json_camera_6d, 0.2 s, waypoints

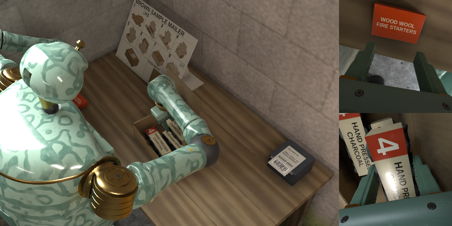R 13 41 1516, 19 58 79, 82 -54 20, 47. L -417 -99 1701, 3 67 74, 67 54 -52, 57. Base. Camera 1283, -4 -67 -74
{"right": {"position": [0.013, 0.041, 1.516], "rotation": [-0.540, -0.612, 0.577, 0.820, -0.536, 0.199], "gripper": 0.047}, "left": {"position": [-0.417, -0.099, 1.701], "rotation": [0.743, -0.508, 0.435, 0.668, 0.536, -0.516], "gripper": 0.057}, "base": [0.000, 0.000, 0.000]}

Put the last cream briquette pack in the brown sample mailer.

{"right": {"position": [0.013, 0.041, 1.516], "rotation": [-0.544, -0.610, 0.575, 0.820, -0.533, 0.210], "gripper": 0.037}, "left": {"position": [-0.417, -0.098, 1.701], "rotation": [0.746, -0.506, 0.432, 0.665, 0.537, -0.519], "gripper": 0.057}, "base": [0.000, 0.000, 0.000]}
